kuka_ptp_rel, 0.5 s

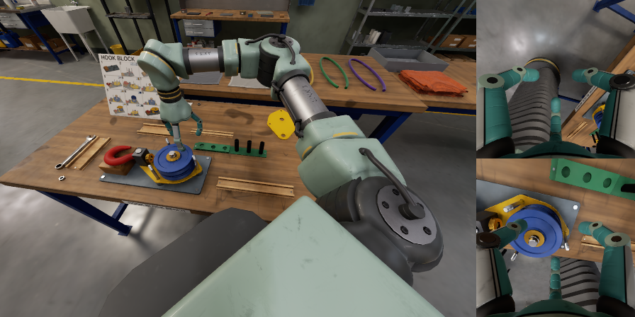R joints 102 30 -97 91 -114 107 0, 532 -147 978, 0 0 -100, -90 -44 0, 87, tips 0 -57 147, 42 24 147, -43 24 147. L joints 129 69 -114 106 -115 121 0, 415 410 1055, 0 -1 -100, 100 9 0, 57, tips 0 36 138, 32 -18 138, -32 -18 138. Torso joints 331. Base. Head -37 50. Camera 87 -45 1361, 51 -39 -77, -60 -80 0

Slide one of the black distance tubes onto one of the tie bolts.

R: PTP_REL {A1 1.16, A2 8.61, A3 -1.57, A4 2.64, A5 -0.24, A6 0.19, A7 -2.73}
R: GRIP(45.8)
R: SET_thumb({thumb_x 0.0, thumb_y 17.4, thumb_z 0.0})
R: SET_index({index_x -15.0, index_y -8.8, index_z 0.1})
R: SET_middle({middle_x 16.1, middle_y -8.8, middle_z 0.1})
L: PTP_REL {A1 -0.01, A2 0.02, A3 -0.02, A4 -0.04, A5 0.00, A6 -0.01, A7 -0.05}
L: GRIP(56.6)
